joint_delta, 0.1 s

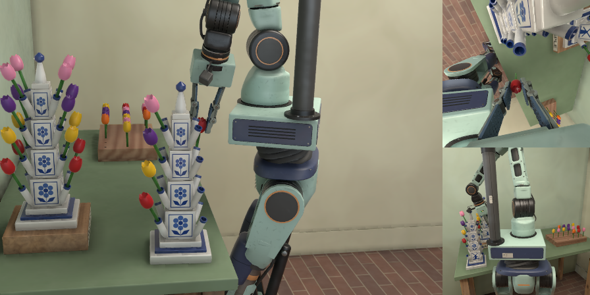R joints -13 7 66 139 -27 55 -8, 159 211 278, 22 -27 -94, 94 31 13, 24. Torso joints 425. Base. Camera -147 1579 643, 17 -94 -29, -98 -19 3

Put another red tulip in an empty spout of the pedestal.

R361589491462442546639476
